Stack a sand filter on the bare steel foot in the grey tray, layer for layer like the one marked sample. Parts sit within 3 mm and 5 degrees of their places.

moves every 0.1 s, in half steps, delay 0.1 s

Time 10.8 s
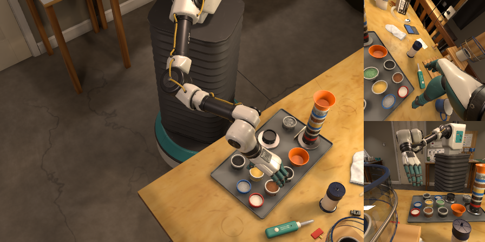C555 R560824422500600500594500465096t515488623i521606624m504606625r487607622l472604602e486784490

Ri502500500m502500500r501442481l504457504
Ri502500500r502441455l507438480
Rr503464450l505452456
Rr501490469l502480458
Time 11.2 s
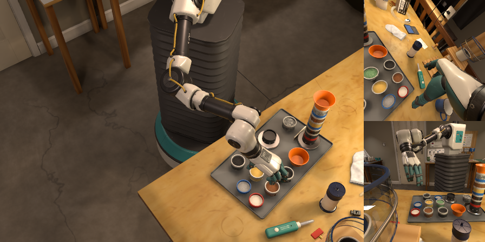C555 R560824422500600500594500465096t515488623i523606624m506606625r490540580l478540584e486784490

Rr501499490l501498479
Rr500500495l501501493
R498498504t500508501i500489501m500492500r500501496l501501496
R498504504t500512501i500485501m500488500
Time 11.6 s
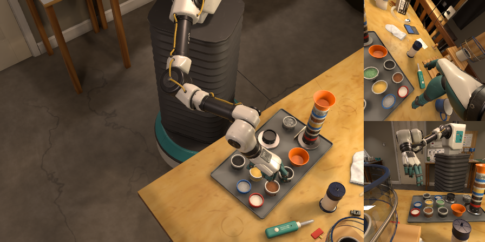C555 R560824422500600500594500465096t515490624i523602625m506604625r490540568l479539561e486784490

R496514503t500513501i501487500m500488500l500500499
R495532502t500511500i501496500m500489500r500500499
R491552500t500506500i500497500m500495500
R490574502500502500500t500501500i500499500m501500500
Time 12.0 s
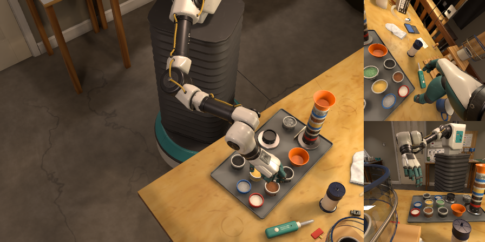C555 R559830421500600500594500465070t515505624i524590625m506590625r490540566l479539560e486787491

R488588501t500508500i500494500m500497500r500500499l500500499
R488596501t500503500i500499500m500499500r500501500l501500500
R491592500t499500500m500498500r500501500l501500500
R493580501t500497500m500499500
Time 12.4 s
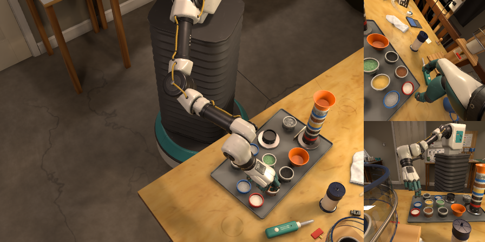C555 R557847421500600500593500464064t515509624i524587625m506589625r490540566l479539559e490795495

R496564503
R496546503
R498530504
R498514504
